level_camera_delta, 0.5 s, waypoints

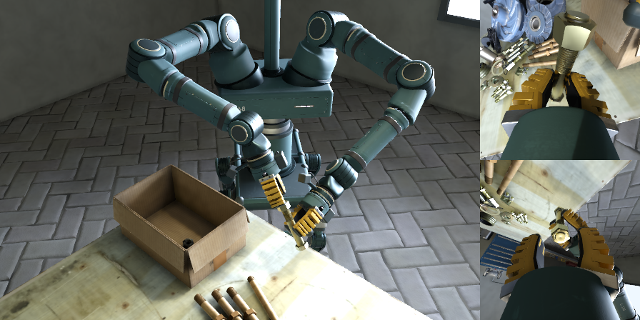R 76 729 890, 40 87 -30, 10 28 95, 51. L 120 813 862, -68 41 -62, -43 47 78, 16. Camera 933, -2 57 82, 100 3 0

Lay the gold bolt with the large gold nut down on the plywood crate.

R405491568497513528498 L501497498504512475491
